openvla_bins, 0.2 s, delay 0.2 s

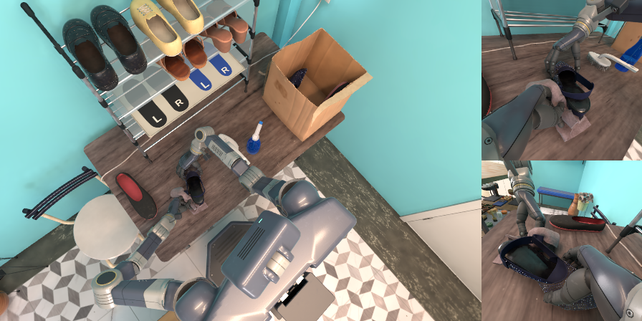R -237 67 1470, 11 65 75, -93 34 -16, 73, tips 23 4 126, 20 92 125, 3 93 125, -14 90 121, -28 91 109. L -234 211 1424, 64 9 77, 36 85 -39, 0, tips 23 -69 112, 19 -84 126, 5 -35 119, -12 -61 122, -27 -64 110. Base. Camera 1467, 5 -30 -95

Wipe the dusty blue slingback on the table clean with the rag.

128 128 128 128 128 128 154 128 128 128 128 128 128 128 128 128 128 128 128 128 128 128 120 114 121 128 128 128 0 128 128 128 128 128 128 128 128 128 128 128 128 128 128 128 128 128 128
